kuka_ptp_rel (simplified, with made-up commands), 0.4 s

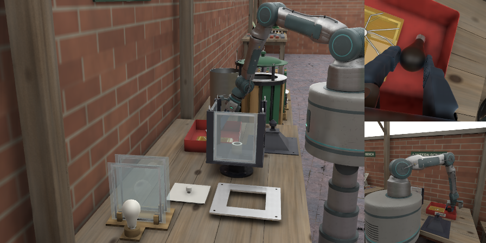R joints 32 70 92 104 19 37, 620 -271 55, 48 8 -87, 18 -98 1, 54. Torso joints 327. Base. Camera 89 1696 684, 34 -90 -29, -94 -35 -1

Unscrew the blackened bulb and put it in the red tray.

PTP_REL {A1 0.84, A2 2.04, A3 -0.04, A4 4.41, A5 0.82, A6 -5.54}
GRIP(51.2)
